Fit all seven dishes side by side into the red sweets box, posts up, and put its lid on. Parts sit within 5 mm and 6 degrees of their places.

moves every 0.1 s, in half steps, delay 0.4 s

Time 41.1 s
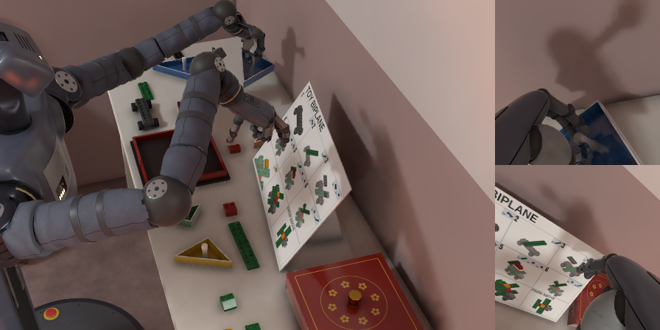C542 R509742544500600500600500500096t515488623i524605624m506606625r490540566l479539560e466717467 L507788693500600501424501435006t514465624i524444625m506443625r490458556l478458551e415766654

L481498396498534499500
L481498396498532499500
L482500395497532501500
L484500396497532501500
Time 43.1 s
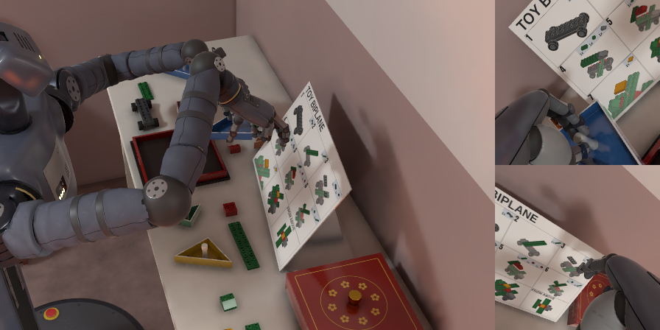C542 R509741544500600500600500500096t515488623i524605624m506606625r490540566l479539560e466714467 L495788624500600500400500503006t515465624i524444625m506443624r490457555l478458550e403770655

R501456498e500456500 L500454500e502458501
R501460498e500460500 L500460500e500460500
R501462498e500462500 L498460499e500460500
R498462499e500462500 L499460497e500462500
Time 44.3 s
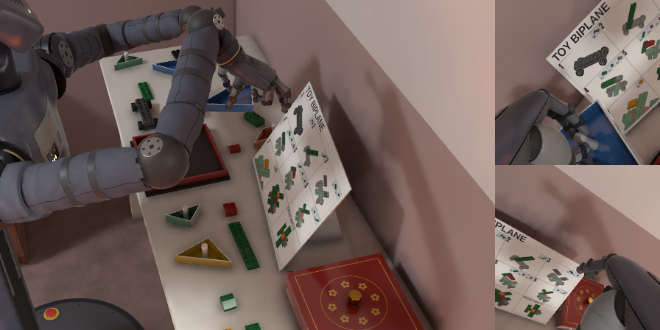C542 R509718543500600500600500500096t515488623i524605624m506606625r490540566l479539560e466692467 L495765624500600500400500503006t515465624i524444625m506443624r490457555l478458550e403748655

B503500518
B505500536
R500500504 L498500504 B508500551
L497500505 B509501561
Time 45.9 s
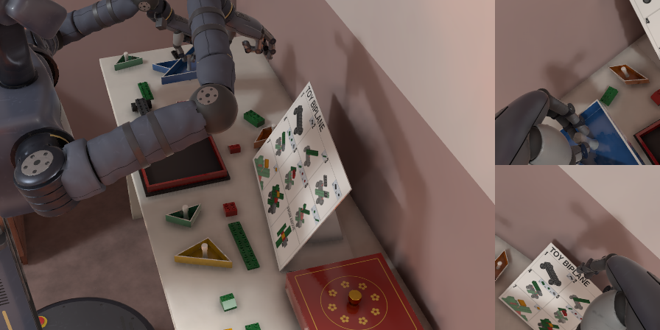C542 R502718590500600500594500533096t515488623i524605624m506606625r490540566l479539560e487692504 L462765661500600500405500470007t515465624i524444625m506443625r490457555l478458550e366748660

L494508485500512500500
L488518475501522498500
L482530465499530497500
L477544454499542497500t504488496i498510496
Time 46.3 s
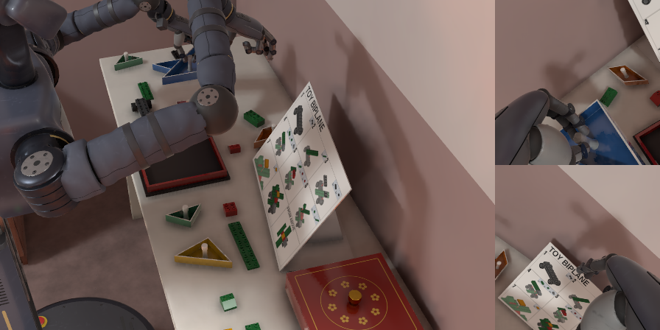C542 R502718590500600500594500533096t515488623i524605624m506606625r490540566l479539560e487692504 L462765661500600500404500470007t515465624i524444625m506443625r490457555l478458551e365748660

L473554445499550497500
L472564439501554498500
L472570439501554498500
L474574443499552497500
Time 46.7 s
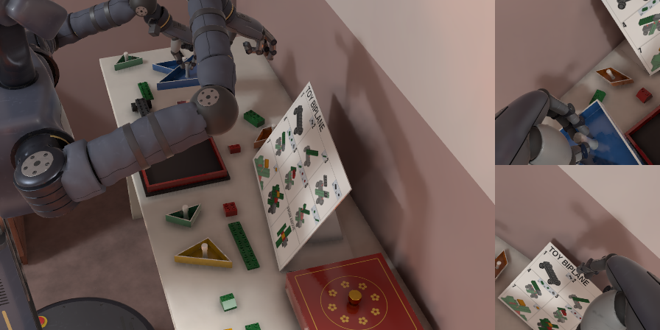C542 R502718590500600500594500533096t515488623i524605624m506606625r490540566l479539560e487692504 L460769656501600500401501485007t515465624i524444625m506443625r490457555l478458550e361749659

L476576448500548496500
L481574460502536496500
L486566472501526498500
L493550483500516500500
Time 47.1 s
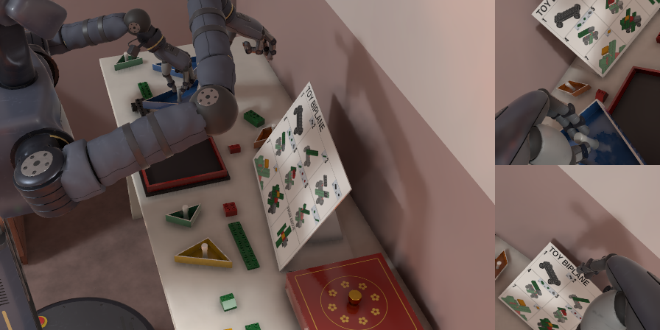C542 R502718590500600500594500533096t515488623i524605624m506606625r490540566l479539560e487692504 L454785643503600499404503528006t516465624i524444625m506443625r490457555l478458550e352755653

L498530492
L499512497
L498502499500500500500
hold
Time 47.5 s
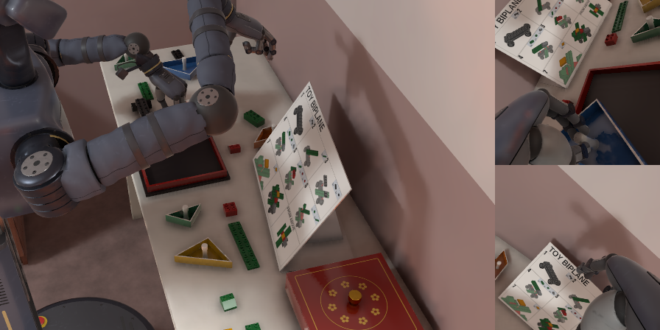C542 R502718590500600500594500533096t515488623i524605624m506606625r490540566l479539560e487692504 L450799635505600499413504550006t516465624i524444625m506443625r490457555l478458550e350759650

L500498500
hold
L500502500500502500500
L498506499502504501500
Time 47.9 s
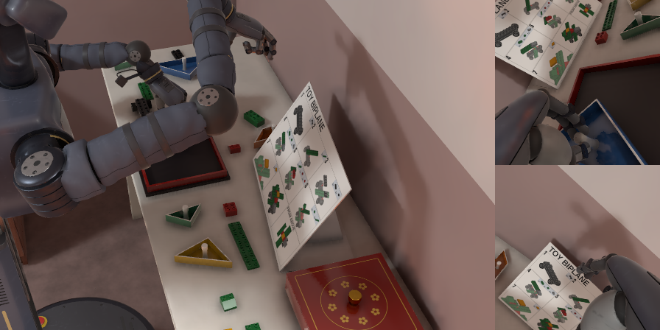C542 R502718590500600500594500533096t515488623i524605624m506606625r490540566l479539560e487692504 L450803634504600499415504552006t516465624i524444625m506443625r490457555l478458550e350760649

L497510496502504501500
L499510497
L498510499
L500508500
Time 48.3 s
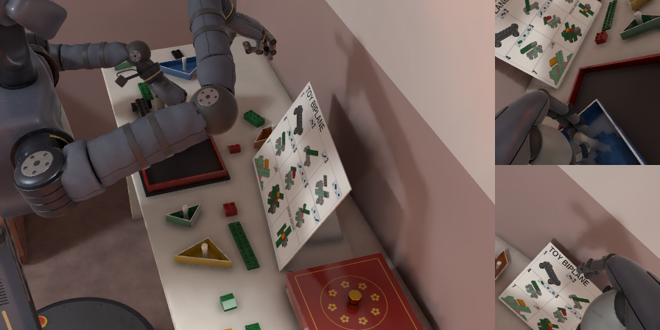C542 R502718590500600500594500533096t515488623i524605624m506606625r490540566l479539560e487692504 L450804634504600499415504553006t516465624i524444625m506443625r490457555l478458550e350760649

L498510499
L500510500t502488496i497510496m500502499
L499510502
L499508502
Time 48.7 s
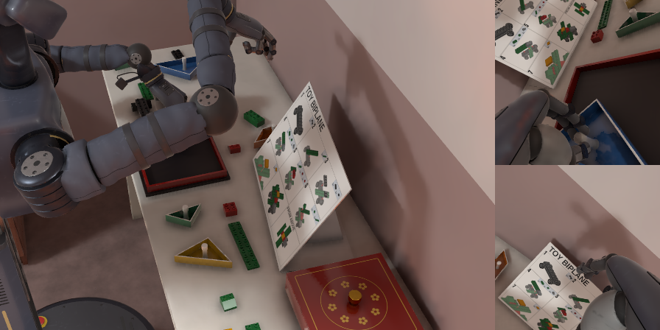C542 R502718590500600500594500533096t515488623i524605624m506606625r490540566l479539560e487692504 L449806634504600500416503554006t516465624i524444625m506443625r490457555l478458551e350761649

L497510501
L496510503
L498508504
L499506502
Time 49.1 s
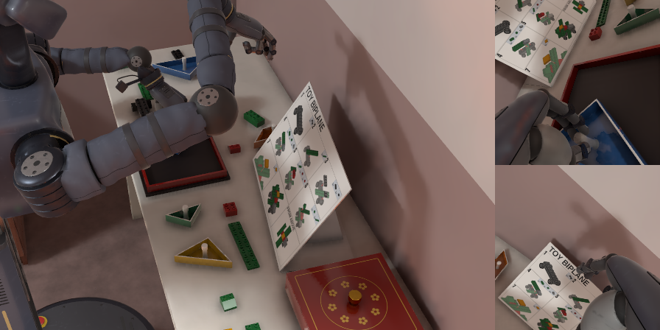C542 R502718590500600500594500533096t515488623i524605624m506606625r490540566l479539560e487692504 L449809634504600500416503554007t515465624i523444625m506443625r490457555l478458550e350762648

L500506500
hold
L499500502
hold
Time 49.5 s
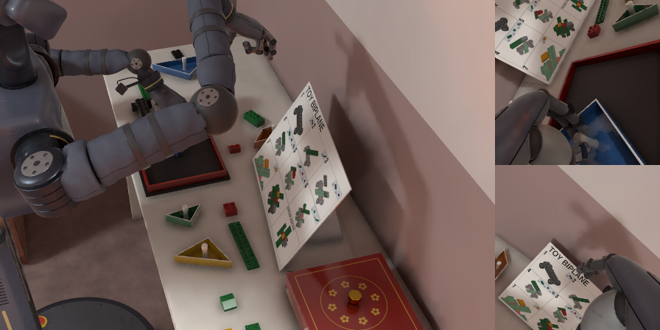C542 R502718590500600500594500533096t515488623i524605624m506606625r490540566l479539560e487692504 L449811635504600499416504554007t515465624i523444625m506443625r490457555l478458551e350762648

hold
R495514497t500505501i500491501m500494500 Lt501492498i499507498
R490530493t500512501i500485501m500488500 Lt500498500i500502500m500501500
R484556484500498500500i500486500m500488500 Lt500501500i500499500m500499500
R477576479500496500500t500513500i500489500m500488500 L500500500t500503500i499498500m500497500
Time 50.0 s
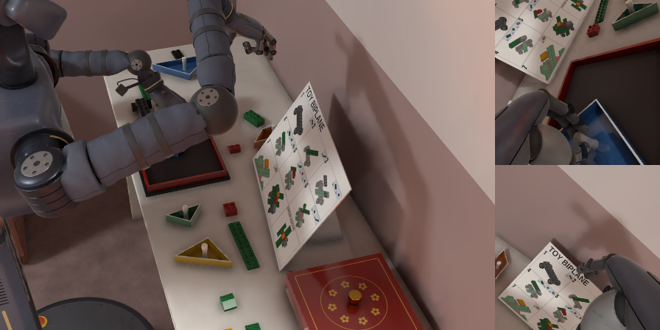C542 R502718590500600500594500533096t515488623i524605624m506606625r490540566l479539560e487692504 L449811635504600500416504554007t515465624i523444625m506443625r490457555l478458551e350763647

R467590473500494500500t500513500i500488500m500488500 L500498500t500504499i499497499m500496499
R459594466500494500500t500514500i500487500m500488500e516546466 L500492500t500505500i500494500m500494500r500501501l500500501
R454594464500494500500t500513500i500488500m500488500e514544466 L500474500t500511500i500488499m500488500r500502504l500501504
R452594463499494502500t500511500i500495500m500488500e511548472 L503456499i500487500l501503504
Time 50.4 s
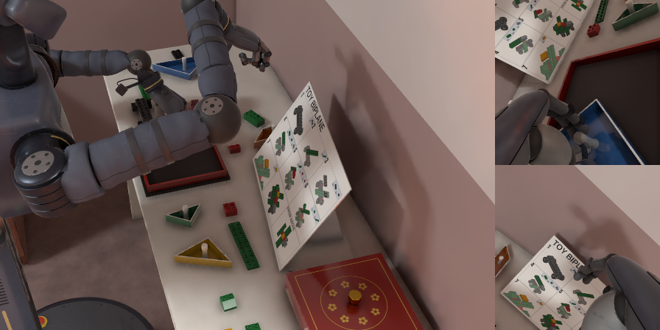C542 R498729587500600500594500534075t515501624i524589625m506593625r490540566l479539560e490699500 L449811635504600500416504554010t515466624i524441626m506441625r490457555l478458550e350762648

R453594461499494502500t500508500i500495500m500495500e509550471 L515452501500494500500i500492500r500502506l501501504
R455596462500494500500t500502500m500495500 L532458504500484500500r500500504
R455596462500494500500t500502500 L561476508497470501500r500500503l500500502e550522495
R455594462499494502500t500505499i500497499m500495499r500500499l500500499 L586492513497458501500r500500502l500500502e575538484
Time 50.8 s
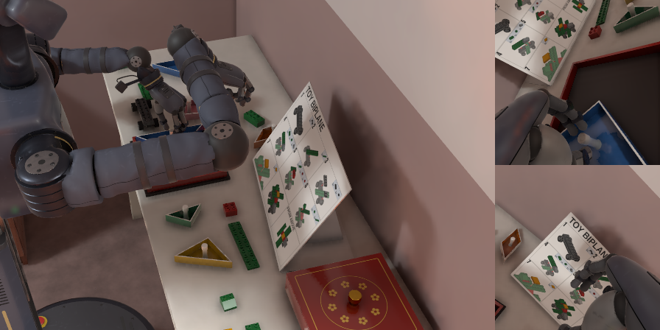C542 R489750579500600500592500539045t515517624i524575625m506578625r490540566l479539560e493709493 L449806635504600500416504554031t515476624i524430625m507430625r490459559l478460554e350761649

R453594461499494502500t500502500i501500500m500499500r500501500l501500500 L602500514499452502500r500500502e591546479
R455596462500494500500t500506499i500497500m500497499r500500499l500500499 L606502514499450502500r500500502l501500502e599548476
R456594464500494500500t500498500i500501500m500501500r500500501l500500501 L609500513500448500500r500500502e603542469
R456594464500494500500i500501500 L607500513500448500500e607534462
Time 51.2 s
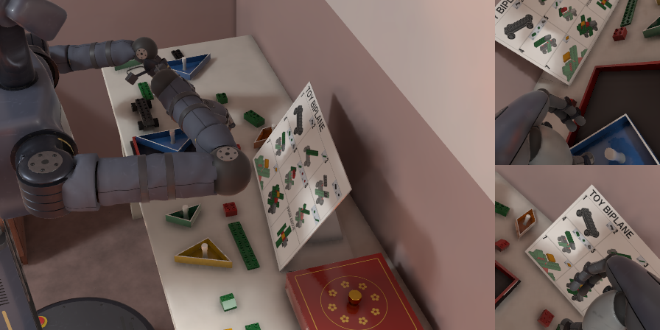C542 R480768572500600500591500542038t515520624i524572625m506573625r490540566l479539560e494717489 L459800636504600499408504540036t515478624i524427625m507428625r490459563l478460556e356763650

R463590468500494500500t500497501 L606498514500448500500l500500501
R470584475 L608502515501448503500
R480564482499498502500r500500499 L608508515501448503500l500501501
R487542491 L608516515502448501500
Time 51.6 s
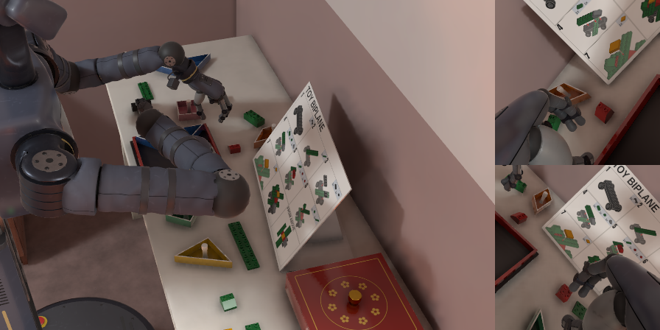C542 R469791563500600500588500547034t515522624i524571625m506572625r490540566l478539560e493732485 L484800640502600499400502499036t515479624i524427625m507428625r490459565l479460558e382774643

R496520495 L604522513502450501500
L595524513502454501500
L570520509503464499500
L544516503503476499500
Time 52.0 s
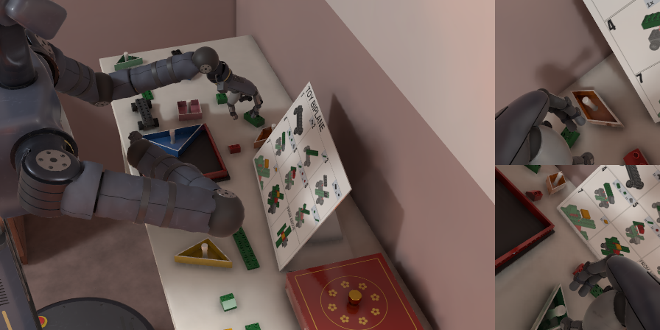C542 R464805559499600500587500549036t515521625i524572625m506572625r490540566l478539560e490740483 L505801643500600499406500466036t515479624i524427625m507428625r490459566l478461559e401775635

L520508502
L505504503
L499502502
hold
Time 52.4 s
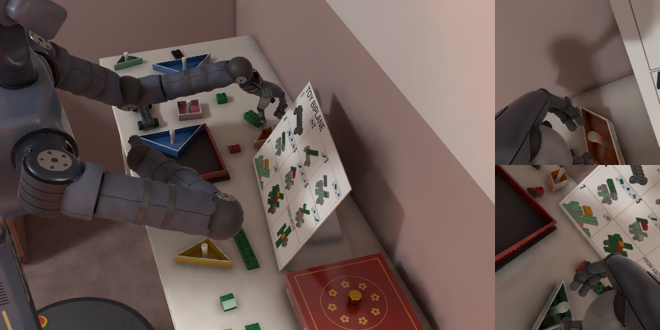C542 R464806559499600500587500549036t515521625i524572625m506572625r490540566l478539560e490742483 L522805645500600500421500439036t515478624i524427625m507428625r490459566l478461560e422770624

Lt500497500i500504500m500503500
L498508499t500496500m500504500
L499518497i500505500
L499528497t500497500i500505500m500504500
L501530498t500497500i500505500m500504500
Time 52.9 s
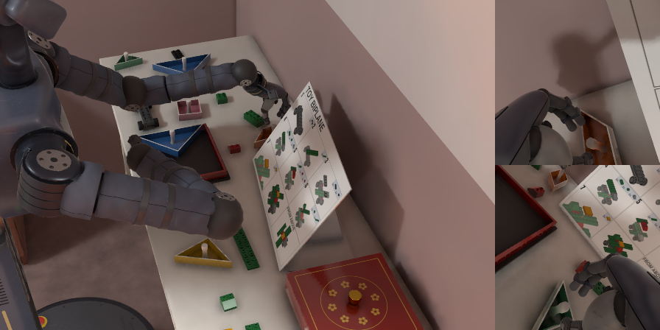C542 R464806559499600500587500549036t515521625i524572625m506572625r490540566l478539560e490742483 L524806645500600500422500437036t515478624i524427625m507428625r490459566l478461560e425769623

L500526500i500505500m500504500
L500518500t500497500i500505500m500504500
L498512499t500497500i500505500m500504500
Lt500497500i500505500m500504500
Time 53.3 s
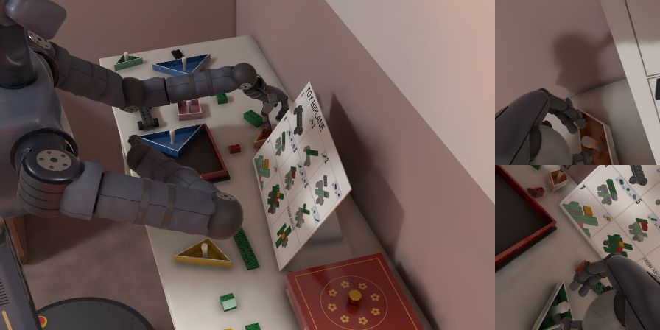C542 R464806559499600500587500549036t515521625i524572625m506572625r490540566l478539560e490742483 L524810645500600500422500437026t515474624i524434625m506433625r490459566l478461560e425770622

Lt500497500i500505500m500504500
L500498500t500497500i500503500m500504500
Lt500496501i500501500m500504501
hold
